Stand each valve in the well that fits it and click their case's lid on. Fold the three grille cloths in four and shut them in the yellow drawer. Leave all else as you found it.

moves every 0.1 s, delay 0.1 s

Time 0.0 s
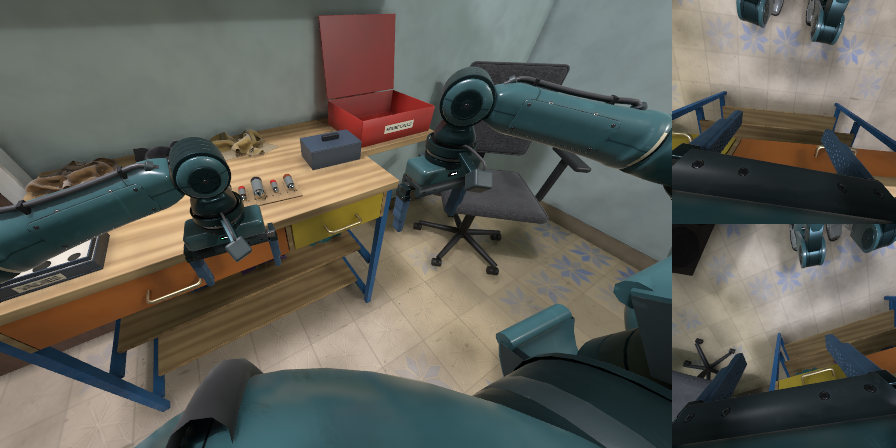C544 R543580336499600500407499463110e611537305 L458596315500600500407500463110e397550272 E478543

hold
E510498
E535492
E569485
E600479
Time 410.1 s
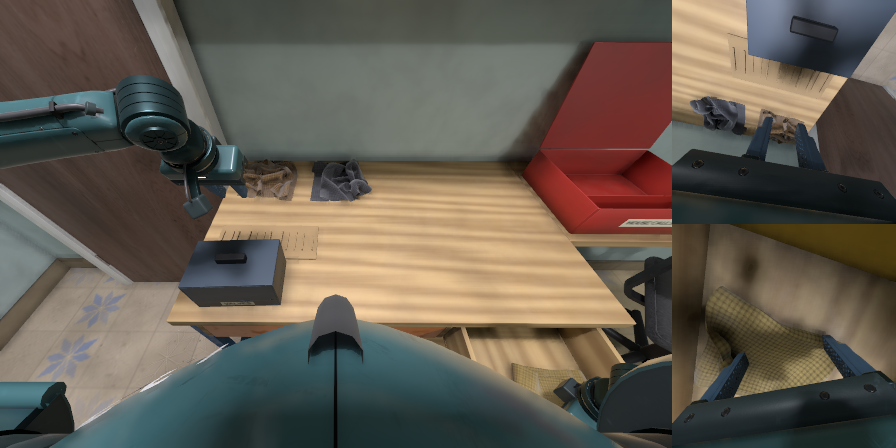C549 R618661254506599490413500450107e637539236 L450580338499591542400500499032e383529281 E500549

hold
hold
hold
R502499502
R504496504
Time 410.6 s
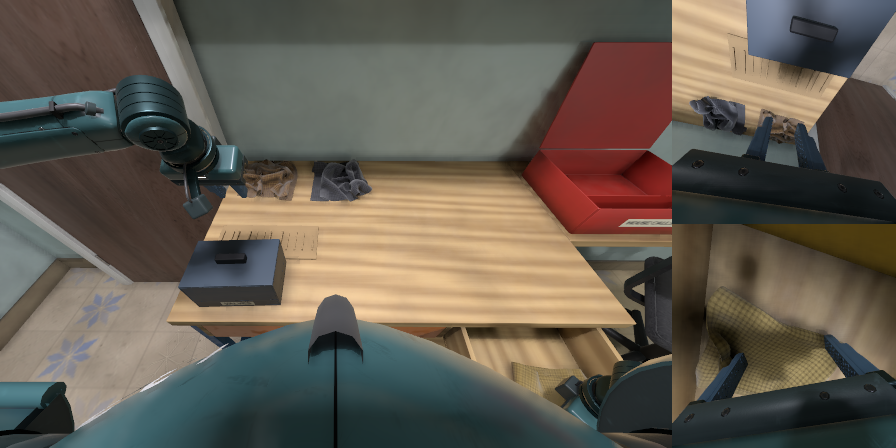C549 R619661255506599490413500450107e637538236 L450580338499591542400500499032e383529281 E500549

R506497507
R508498510
R508500512
R509500513
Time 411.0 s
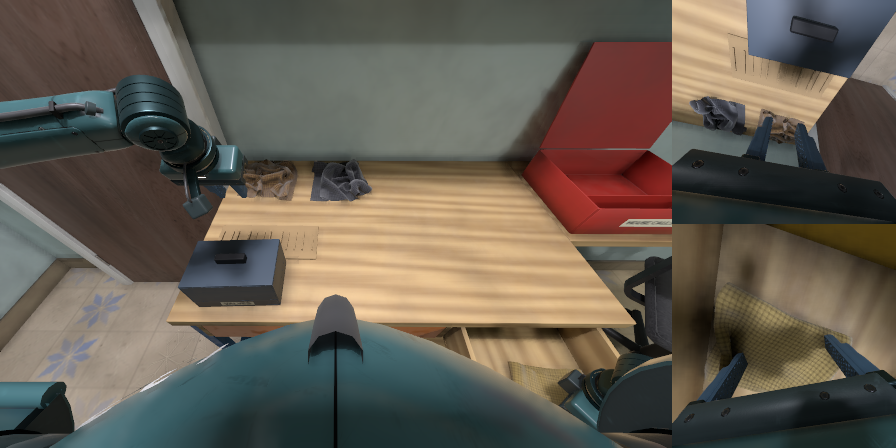C549 R622660258506599490413500450108e636538236 L450580338499591542400500499032e383529281 E500549

R508500512
R507500510
R504500506
hold
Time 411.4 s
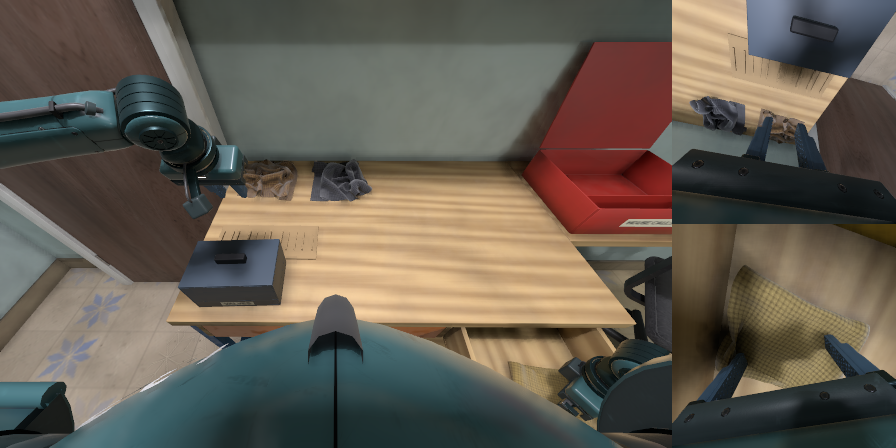C549 R625660263506599490413500450108e636539236 L450580338499591542400500499032e383529281 E500549

hold
hold
R500499500
R500496500
R501490500
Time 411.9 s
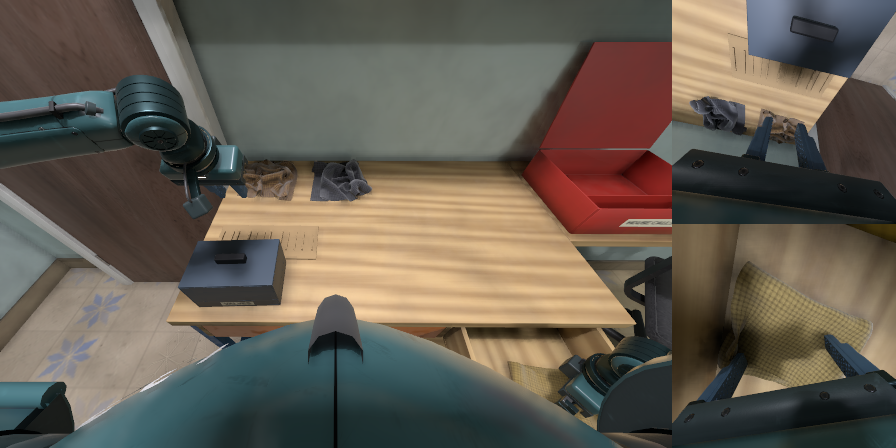C549 R625659263506599490413500450108e636538236 L450580338499591542400500499032e383529281 E500549

R501484499
R500478497500501500500
R499474494500503500491
R499473490500505500500e496471496
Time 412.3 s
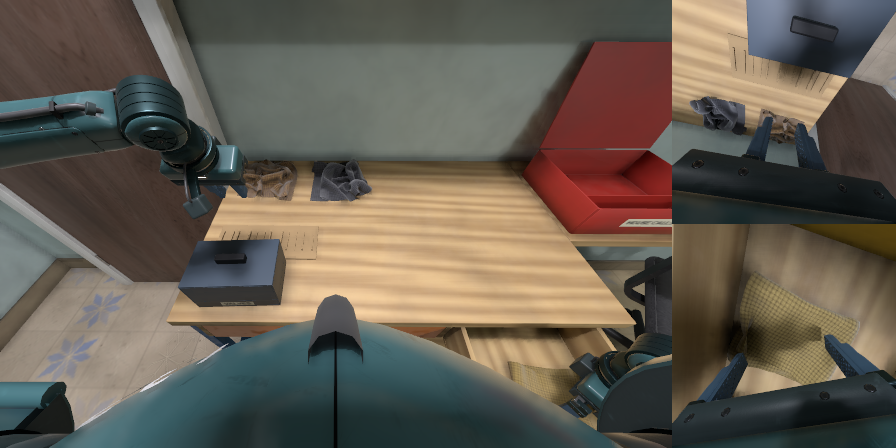C549 R625650262506599490412500452106e636529236 L450580338499591542400500499032e383529281 E500549

R499473486500507500483e495469493
R499474483501508500500
R499475481501509501490
R499475481500510501500
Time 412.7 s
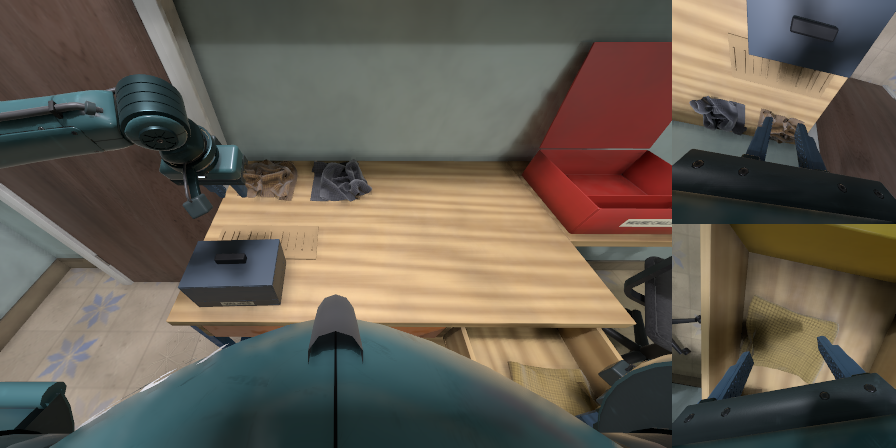C549 R625638255504599491407501462081e633515233 L450580338499591542400500499032e383529281 E500549

R499474482500511500487
R499474483500512500500
R500475485500513500489
R500479488500512500500
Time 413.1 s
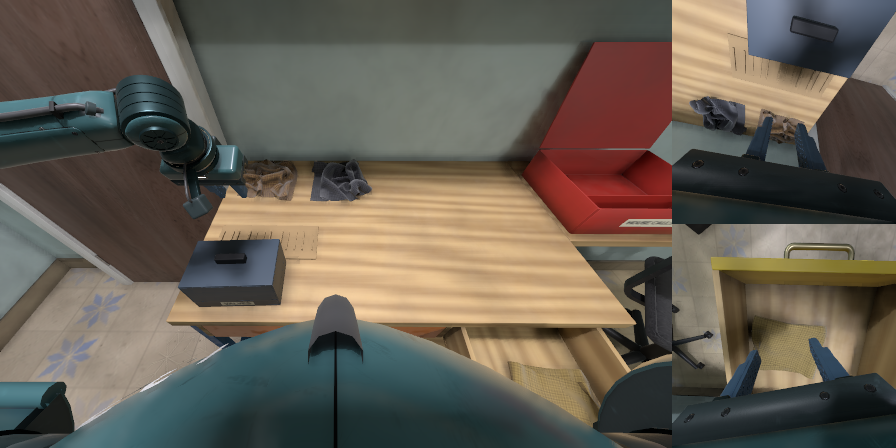C549 R625627248503599490402501479060e627501231 L450580338499591542400500499032e383529281 E500549

R500484491500509501500
R500490494500506501500
R500494497500503500500
hold
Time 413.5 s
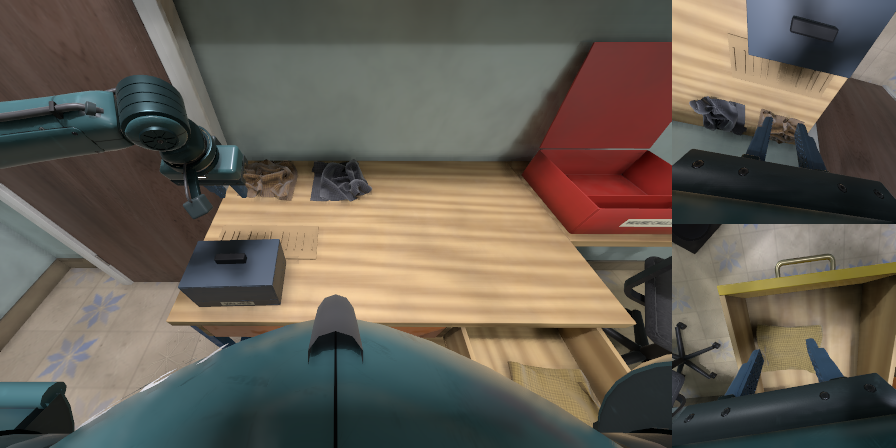C549 R624622245501600491401500489060e624495230 L450580338499591542400500499032e383529281 E500549

hold
hold
R502500500
R505500501500499500506
R510500504500497500500
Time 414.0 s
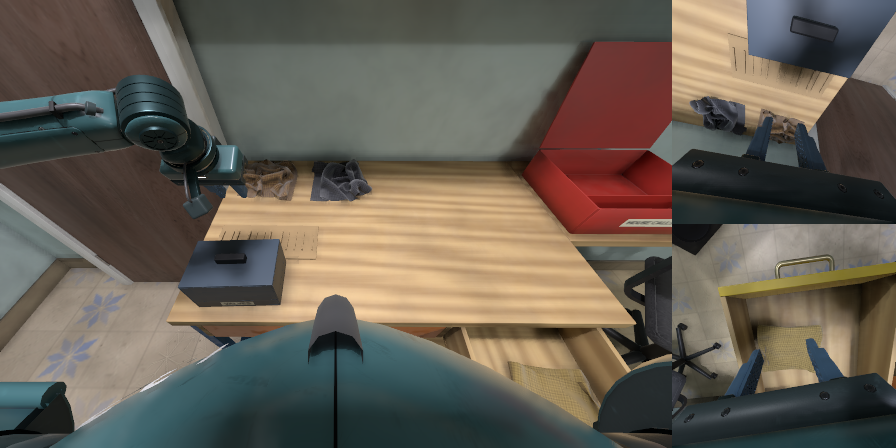C549 R625622245501600490401500489060e624495230 L450580338499591542400500499032e383529281 E500549

R515499506500496500510
R520498507501494501500
R523498508501493501506
R522499507501494500500
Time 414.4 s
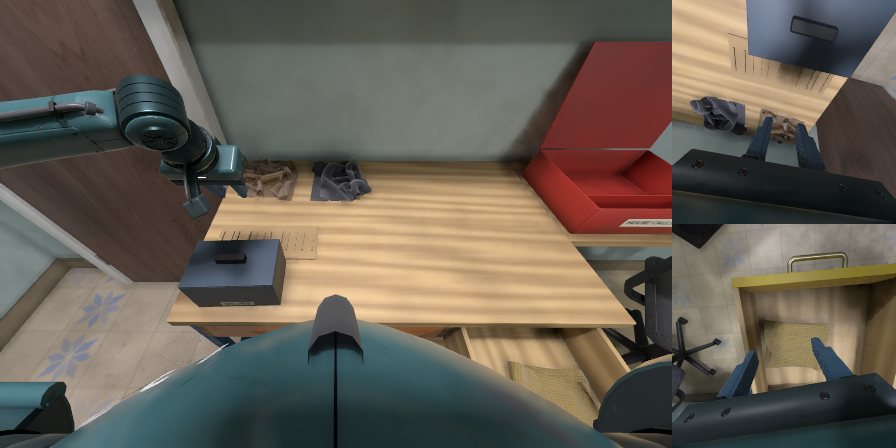C549 R632621247501600491402500482078e624496227 L450580338499591542400500499032e383529281 E500549

R518499506501495500500
R512499504501496500500
R507499502
R503500501
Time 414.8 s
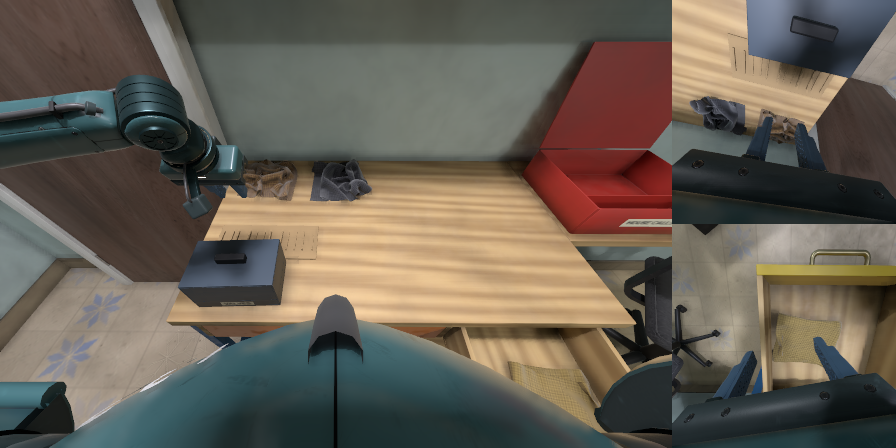C549 R639620250502600492403500475080e625498225 L450580338499591542400500499032e383529281 E500549

hold
hold
hold
R498503502500501500500
R495507504500503500500
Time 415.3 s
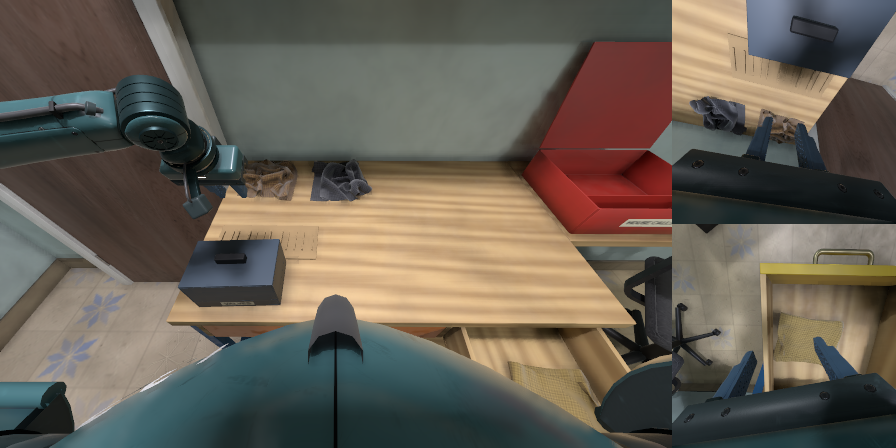C549 R639621250502600492403500475080e625498225 L450580338499591542400500499032e383529281 E500549

R491515507500506500500
R487522510501509500500
R485526512501511500500
R484527512501511500500
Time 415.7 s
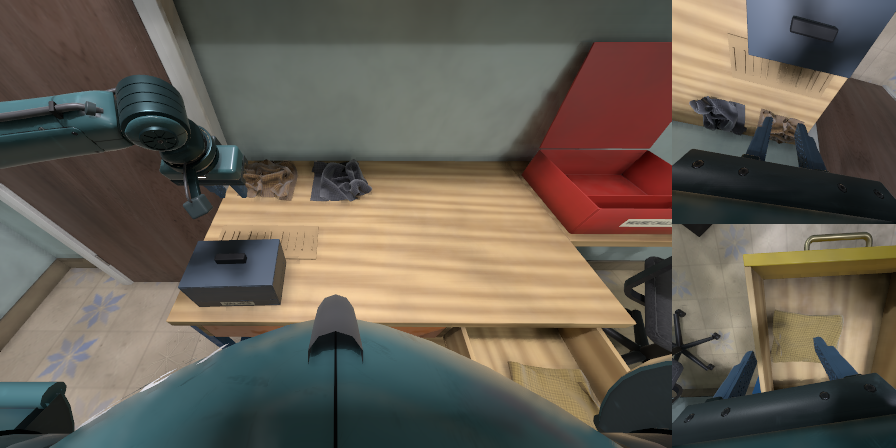C549 R635628253501600493401500486080e629505232 L450580338499591542400500499032e383529281 E500549

R484527512501511500500
R485527512501511500500
R486528512501509499500
R487529510501506499500
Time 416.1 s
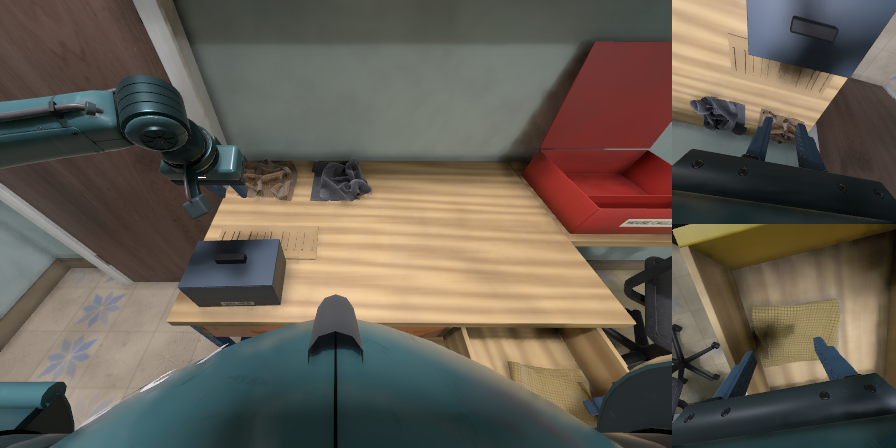C549 R628640259500600494400500502080e634518235 L450580338499591542400500499032e383529281 E500549

R489530508
R491531506
R494531504
R497529502
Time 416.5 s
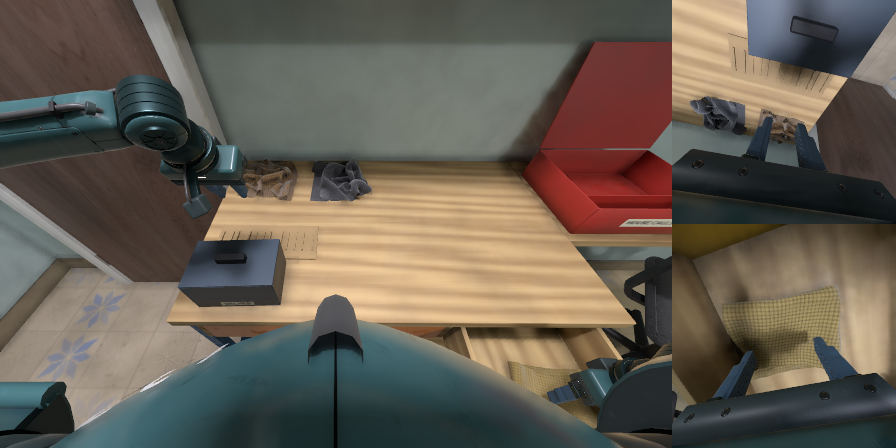C549 R624654262500600495400500505080e636533236 L450580338499591542400500499032e383529281 E500549

R498521501
R499512500
R500505500
hold
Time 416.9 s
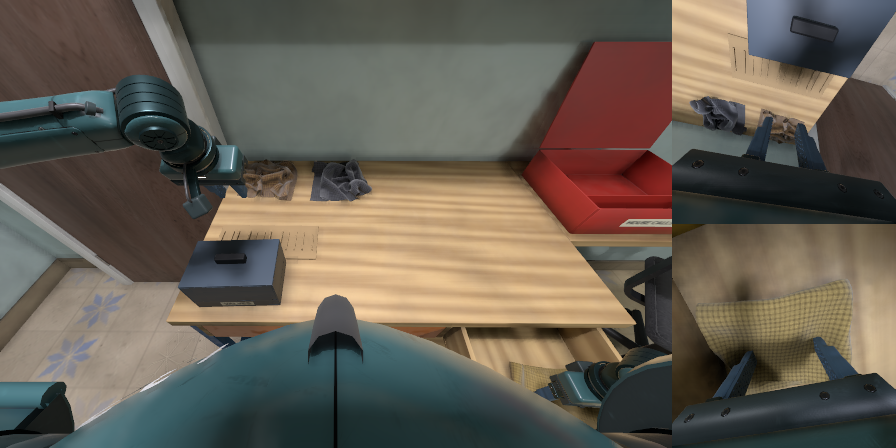C549 R623661262501600495400501505080e636539236 L450580338499591542400500499032e383529281 E500549

R500503500500500501500
hold
hold
R499503499
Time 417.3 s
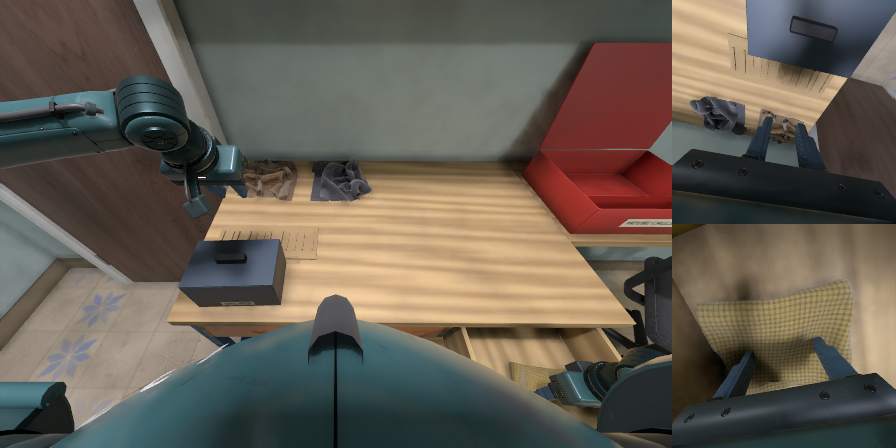C549 R623661262501600495400501506079e637539236 L450580338499591542400500499032e384529281 E500549

R498503497500499501500
R497503492500498501500
R495503488500498501500
R493503485500498502500
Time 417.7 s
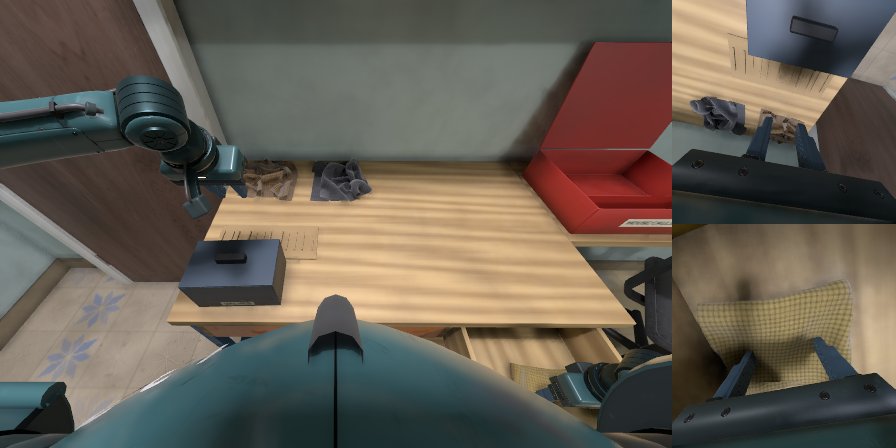C549 R623661261501600495400502504080e637538236 L450580338499591542400500499032e384529281 E500549

R493503484499497502500
R493503484499497501500
R493503484500497501500
R493503484500497501500
